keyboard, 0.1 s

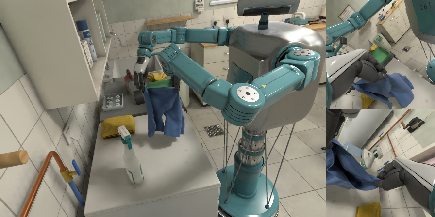R -138 393 820, -12 99 -5, -37 -9 -93, 0, tips 15 40 124, 21 51 126, 6 49 124. L 19 394 774, 0 100 9, 0 9 -100, 0, tips 13 -38 124, 21 -48 125, 4 -50 125. Base. Camera 1555, -6 53 84, 99 10 0

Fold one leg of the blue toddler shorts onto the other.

-
